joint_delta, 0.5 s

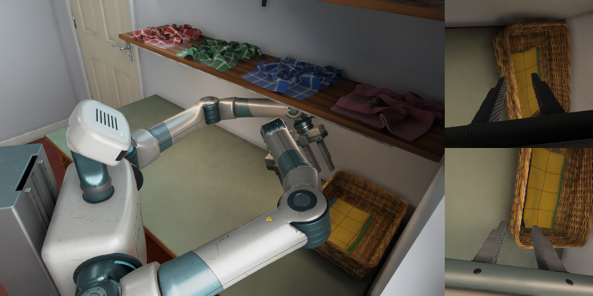R joints 106 -5 -94 81 -97 97 -133, 640 117 934, 38 -19 -90, 53 -76 38, 49. L joints 90 44 -78 77 101 -64 67, 804 237 932, 39 -50 -77, 45 -63 64, 49. Torso joints 543. Base. Camera 208 -546 1647, 19 79 -58, 98 -21 4

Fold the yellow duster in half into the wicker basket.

R482528559628567493627526 L517591480676491463594526 T498 B500500500
